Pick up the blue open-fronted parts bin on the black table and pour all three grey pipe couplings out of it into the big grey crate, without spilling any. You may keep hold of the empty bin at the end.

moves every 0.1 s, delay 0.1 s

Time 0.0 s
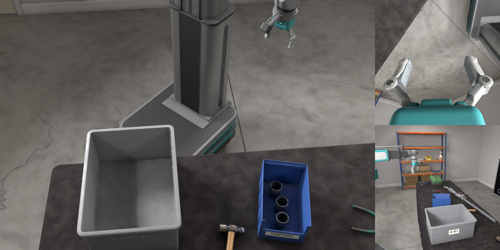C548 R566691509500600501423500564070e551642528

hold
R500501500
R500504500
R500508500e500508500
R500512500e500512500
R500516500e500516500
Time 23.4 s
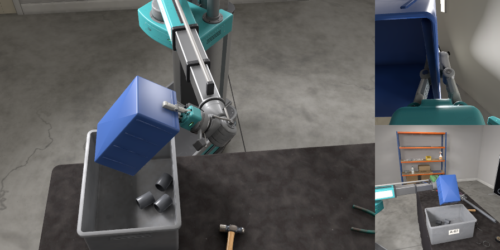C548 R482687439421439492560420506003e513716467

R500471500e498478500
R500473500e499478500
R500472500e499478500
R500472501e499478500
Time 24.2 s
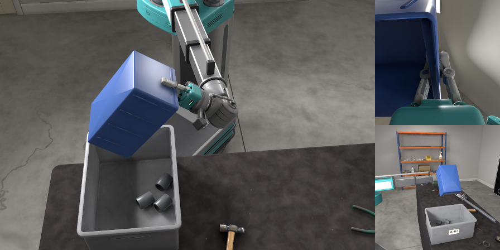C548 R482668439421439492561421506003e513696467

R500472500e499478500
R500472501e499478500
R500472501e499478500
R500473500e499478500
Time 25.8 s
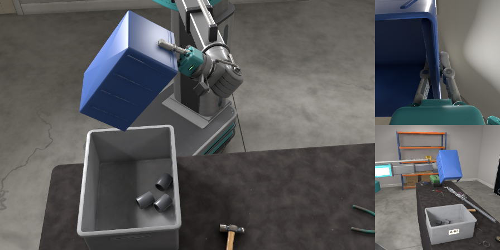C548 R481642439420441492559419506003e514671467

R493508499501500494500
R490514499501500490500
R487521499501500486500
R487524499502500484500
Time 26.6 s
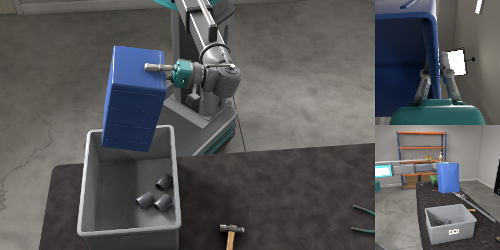C548 R473661438402481490519402502003e514671467

R497529500502500483500
R499529500502500483500
R501529501502500483500
R503530501501500482500
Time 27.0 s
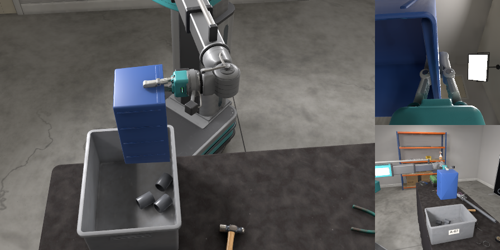C548 R472676438401512490488401499003e514671467

R505530501501500482500
R507528501502500483500
R509528501502500483500
R512528501502500482500
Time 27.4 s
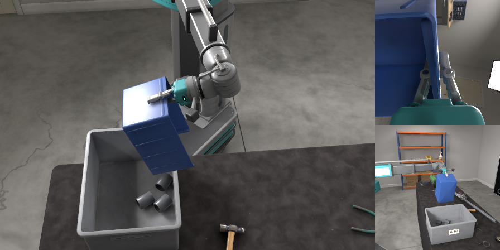C548 R476689439408538491462408496003e514671467

R514528502502500482500
R515526501501500482500
R517526501501500481500
R519525502502500481500
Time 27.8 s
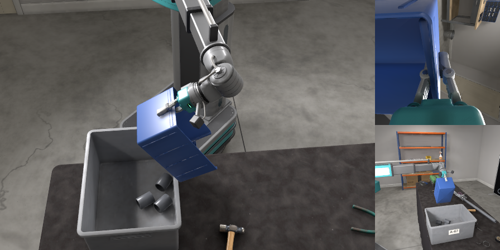C548 R482699439420559492441419495003e514671467

R521524503502500481500
R523522503502500481500
R523519503502500482500
R524517503502500482500
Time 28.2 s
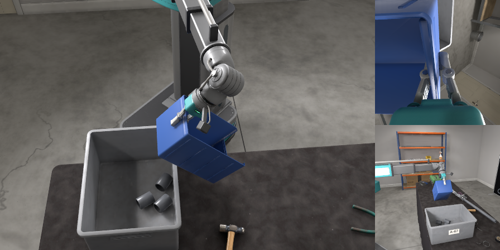C548 R493710440442581494419441492003e514670467

R527517503502500481500
R528515502501500481500
R528513502501500481500
R529510503502499481500
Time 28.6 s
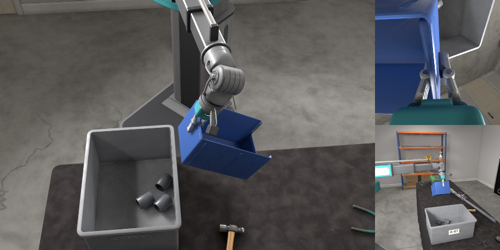C548 R503716441463593496408463491003e514670467

R528508503502499482500
R529506503502500482500
R527505503502500483500
R522502502501500486500
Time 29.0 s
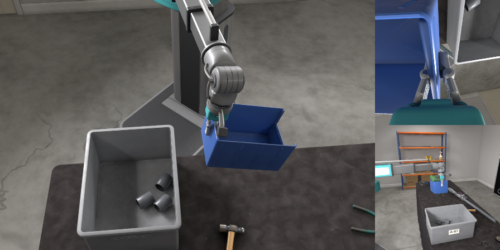C548 R517719443491600499401491490003e515670467

R515501502501500490500
R510500502501500493500
R504500500500500496500
hold
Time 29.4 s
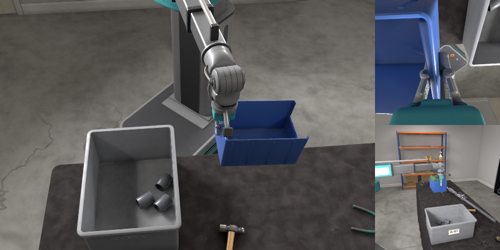C548 R520719443498600500401498490003e514670467

R500499500500500498500
R500499500
R500499500500500498500
R499500500
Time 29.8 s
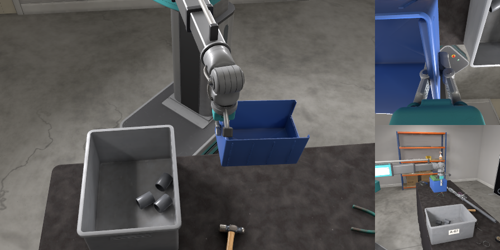C548 R520719443499600500401499490003e514670467

hold
hold
R501500502501500498500
hold
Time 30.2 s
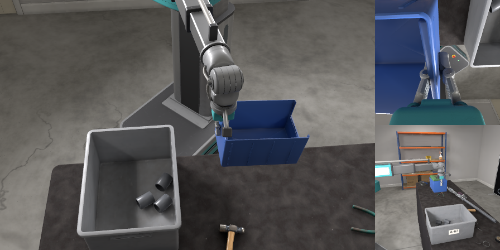C548 R520719443500600500401500490003e514670467

hold
hold
hold
hold
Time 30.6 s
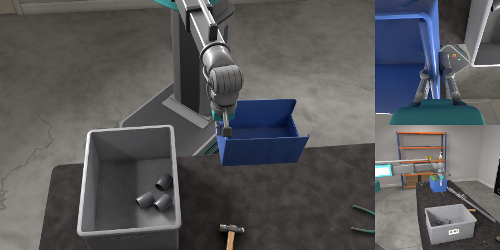C548 R520719443500600500401500490003e514670467

hold
hold
hold
hold
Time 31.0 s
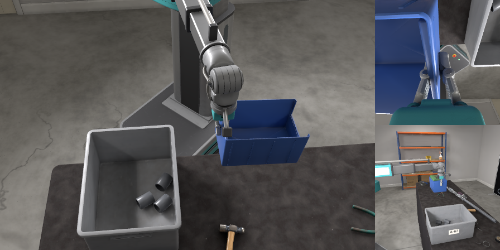C548 R520719443500600500401500490003e514670467

done
